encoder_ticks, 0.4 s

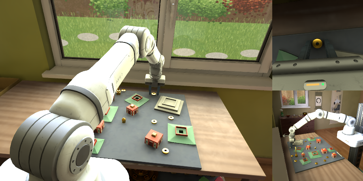R joints 16 71 55 3 46 -16, 783 -195 29, 16 -1 -99, -2 -100 0, 37. Torso joints 486. Base. Camera -159 -167 600, 86 7 -51, 10 -99 2
2227,2853,2670,2082,2569,1862,37,486,0,0,2048

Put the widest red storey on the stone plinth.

2232,2778,2768,2082,2551,1879,37,486,0,0,2048
